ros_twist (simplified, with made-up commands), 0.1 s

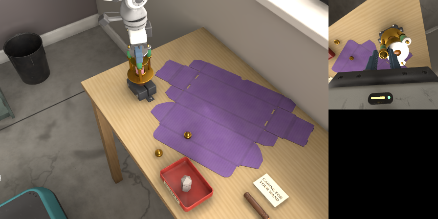R 680 -31 201, 1 0 -100, 40 92 1, 26. Camera 292 -730 926, 36 51 -78, 82 -58 -1

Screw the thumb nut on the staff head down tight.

twist: {linear: {x: 0.003, y: 0.004, z: -0.002}, angular: {x: 0.01, y: 0.00, z: -2.03}}
gripper: {position: 0.016}
